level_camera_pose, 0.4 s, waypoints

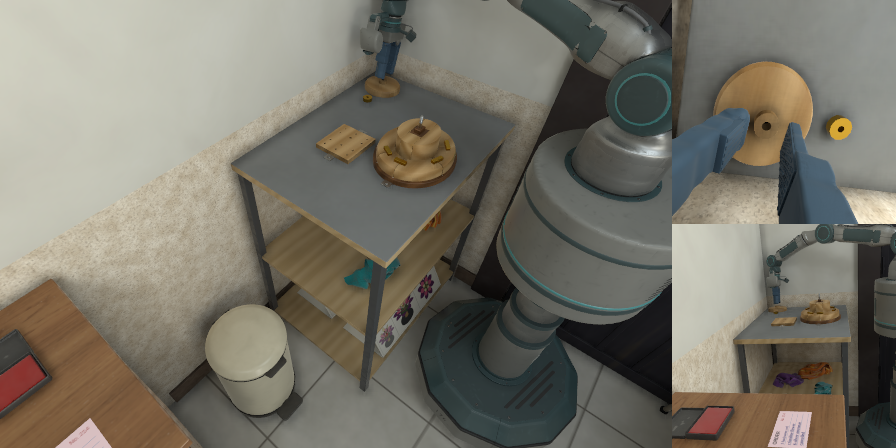R 144 647 1228, -12 98 -14, -63 -18 -75, 33. Base. Camera 705, 0 75 67, 100 0 0
R536662557488598486437482425033 B500500500

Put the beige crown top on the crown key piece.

R536668558488598487437483424033
